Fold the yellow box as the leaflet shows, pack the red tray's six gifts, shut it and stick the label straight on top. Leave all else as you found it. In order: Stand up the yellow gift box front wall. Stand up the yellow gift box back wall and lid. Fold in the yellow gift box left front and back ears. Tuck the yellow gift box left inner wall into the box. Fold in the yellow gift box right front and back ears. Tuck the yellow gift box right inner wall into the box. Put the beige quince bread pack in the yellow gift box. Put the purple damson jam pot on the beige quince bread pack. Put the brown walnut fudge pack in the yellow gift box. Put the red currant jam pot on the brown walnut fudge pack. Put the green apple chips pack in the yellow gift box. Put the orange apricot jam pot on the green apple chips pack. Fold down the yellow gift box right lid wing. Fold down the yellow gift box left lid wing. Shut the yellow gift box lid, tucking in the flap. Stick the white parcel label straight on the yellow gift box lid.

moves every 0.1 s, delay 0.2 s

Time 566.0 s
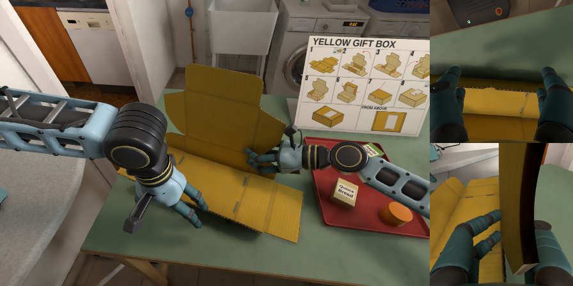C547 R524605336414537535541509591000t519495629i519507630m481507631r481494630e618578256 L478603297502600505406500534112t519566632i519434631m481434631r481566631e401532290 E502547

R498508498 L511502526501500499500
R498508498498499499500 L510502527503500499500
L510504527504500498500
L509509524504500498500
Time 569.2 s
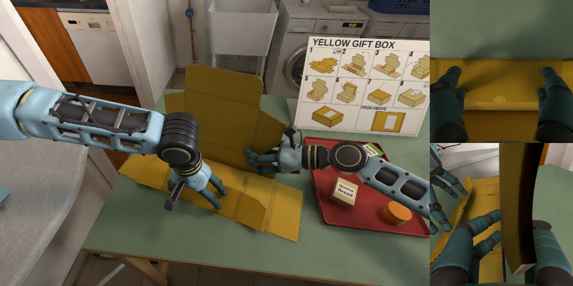C547 R524605336414537535541508591000t519495629i519507630m481507631r481495630e618579257 L488614315506599514408500538112t519566632i519434631m481433631r481567631e413538299 E502547

Lm500504501
hold
hold
hold
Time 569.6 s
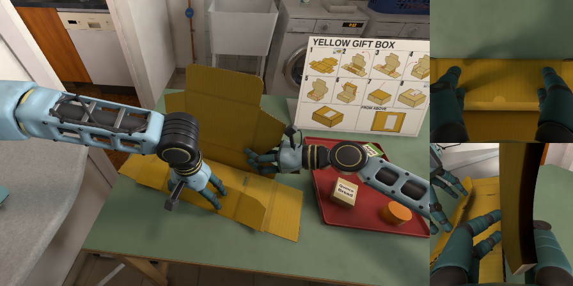C547 R524605336414537535541508591000t519495629i519507630m481507631r481495630e618579257 L488614315506599514408500538112t519566632i519434631m481433631r481567630e413538299 E502547

Lm500504502r500494503
hold
hold
Lm500505502
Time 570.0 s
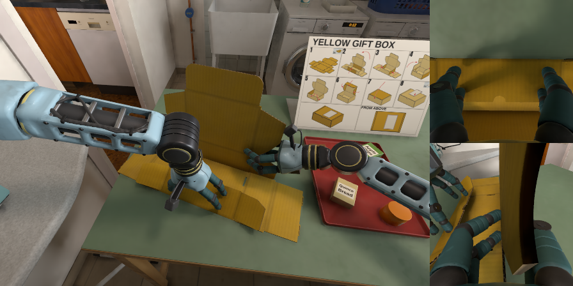C547 R524605336414537535541509591000t519495629i519507630m481507631r481495630e618579257 L488614315506599513408500538112t519566632i519434631m481433631r481567631e413538299 E502547

Lr500494502
Lr500493502
hold
hold
